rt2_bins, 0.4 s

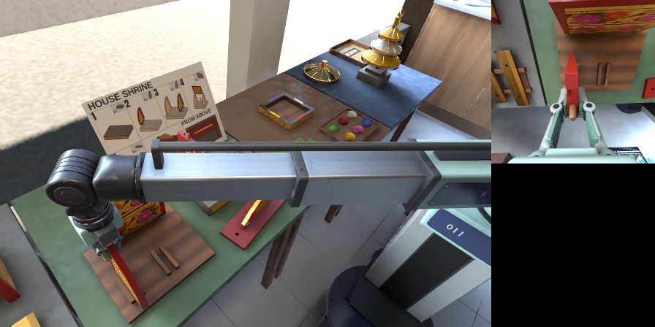R 716 -566 171, 0 0 -100, -100 0 0, 13. Base. Camera 774 -180 772, -54 -45 -71, -70 71 9

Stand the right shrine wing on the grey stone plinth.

0 118 130 160 128 128 128 255 128 128 128
